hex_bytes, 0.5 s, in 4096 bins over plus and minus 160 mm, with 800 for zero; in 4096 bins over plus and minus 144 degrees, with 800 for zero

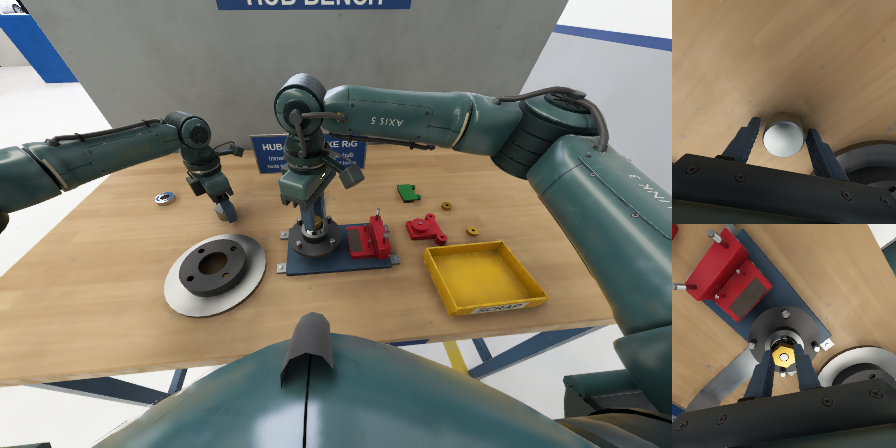R -43 312 315, 0 100 0, -41 0 -91, 26. L -287 395 431, 0 100 0, 66 0 -75, 61. Base. Head -5 46. Camera 412, 0 72 69, 100 0 0

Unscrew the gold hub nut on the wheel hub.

7F58027FF7FA7FD874935800800800800800800728800800800800800
